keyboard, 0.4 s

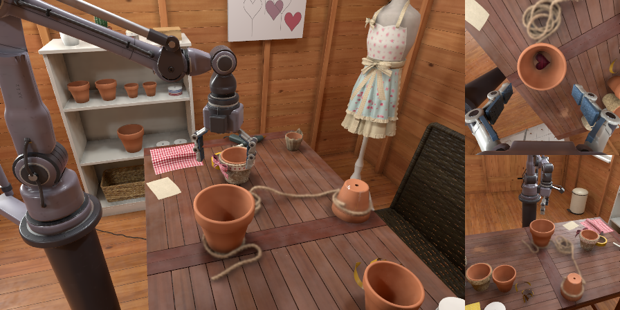R -19 386 606, 0 100 0, 96 0 -27, 106. Camera 638, 0 51 86, 100 0 0

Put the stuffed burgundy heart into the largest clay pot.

esc
